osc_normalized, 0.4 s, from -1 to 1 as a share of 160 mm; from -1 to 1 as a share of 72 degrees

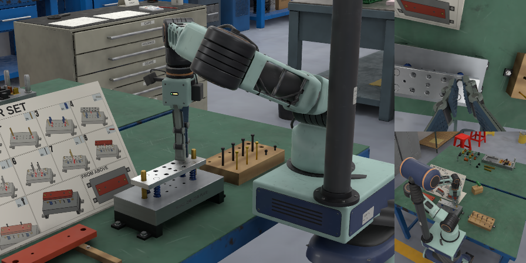R 334 118 950, 0 0 -100, 42 -91 0, 11. Base. Camera -624 1220 1484, 60 -73 -32, -77 -63 -1

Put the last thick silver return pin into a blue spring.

[0.002, 0.001, -0.004, 0.000, 0.000, 0.000, 0.99, 0.000, 0.000, 0.000]
